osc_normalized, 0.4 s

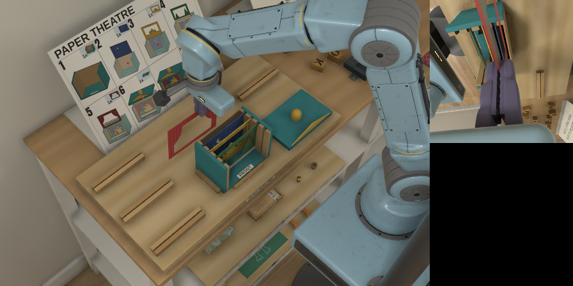R 450 248 248, 1 5 -100, 100 0 1, 1. Camera -93 724 1156, 41 -39 -82, -69 -72 0

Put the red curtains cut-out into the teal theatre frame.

[-0.335, -0.380, -0.002, 0.025, 0.005, 0.002, 0.99]
